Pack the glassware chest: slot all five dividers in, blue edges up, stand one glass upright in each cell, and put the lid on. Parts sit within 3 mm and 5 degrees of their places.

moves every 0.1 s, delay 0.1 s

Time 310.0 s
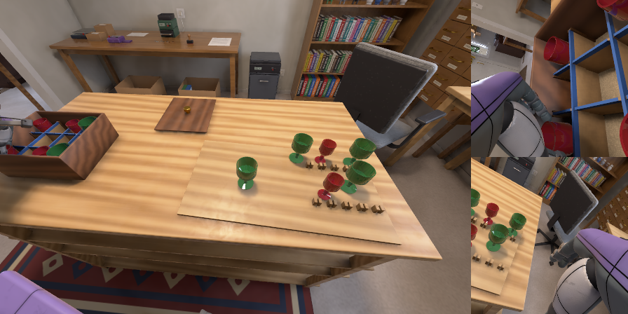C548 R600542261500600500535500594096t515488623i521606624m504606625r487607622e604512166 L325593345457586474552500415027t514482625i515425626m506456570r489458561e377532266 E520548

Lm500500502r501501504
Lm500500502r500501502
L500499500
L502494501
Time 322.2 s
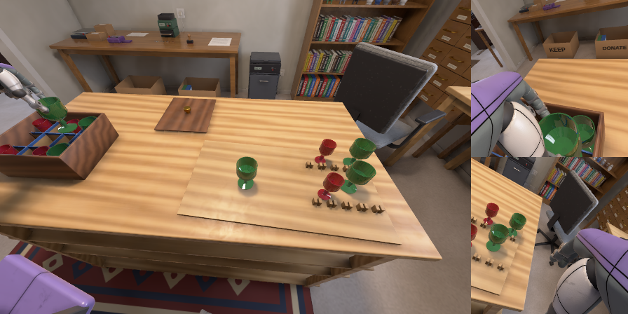C548 R600542261500600500535500594096t515488623i521606624m504606625r487607622e605512166 L369564358522596516560500420033t514487624i515422625m506455562r490457556e374534256 E520548

L500529500e500505495
L500532500
L500531501
L499529500
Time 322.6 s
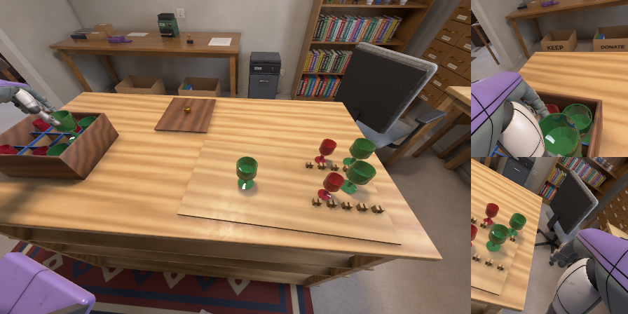C548 R600542261500600500535500594096t515488623i521606624m504606625r487607622e605512166 L369576358523596517559500420033t514487624i515422625m506455562r490457556e374535254 E520548

L500524499
L500521499
L500518500
L500514500
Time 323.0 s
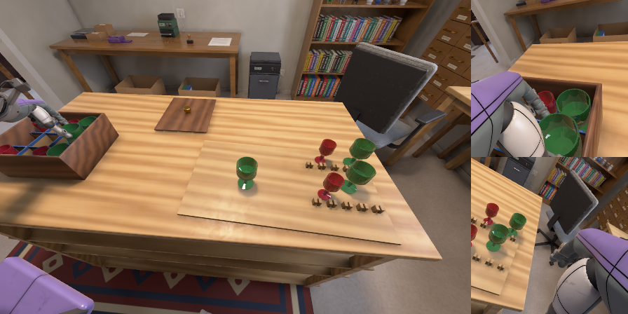C548 R600542261500600500535500594096t515488623i521606624m504606625r487607622e605512166 L369586358523596517560500420033t514487624i515422625m506455562r490457556e374535255 E520548

L500511500
L500506500
hold
hold
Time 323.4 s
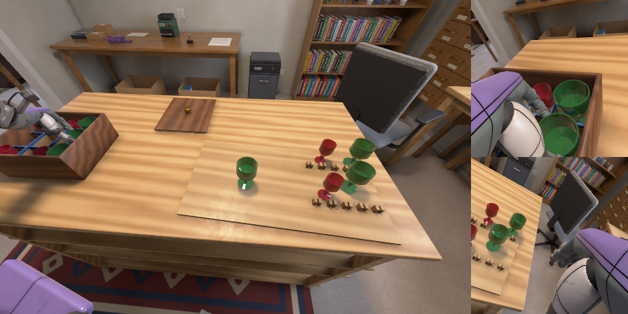C548 R600542261500600500535500594096t515488623i521606624m504606625r487607622e605512166 L369590358523596517560500420033t514487624i515422625m506455562r490457556e374535255 E520548

Lt501489499i501510499
Lt500496500i500503500
L500500500t500501500i500499500
Lt500501500i500499500
Lt500502500i500498500
Lt500502500i500498500
Lt500503500i500497500
Lt500502500m500500501r500501501
Lt501500500m500501505r500502505
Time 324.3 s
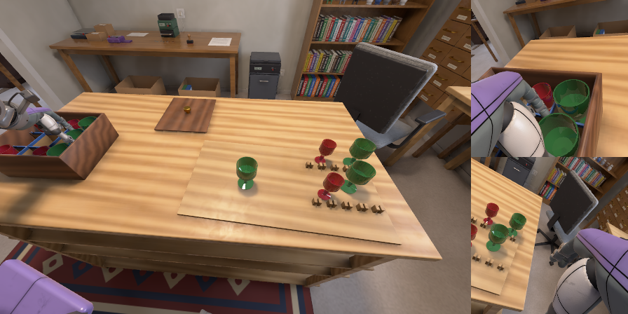C548 R600542261500600500535500594096t515488623i521606624m504606625r487607622e605512166 L369590358523596517560500420039t514491625i515417625m506455562r490457556e374535255 E520548

Lm500501506r500501505
Lm500500506r500501505
Lm500500506r500501505
Lm500500505r500501505
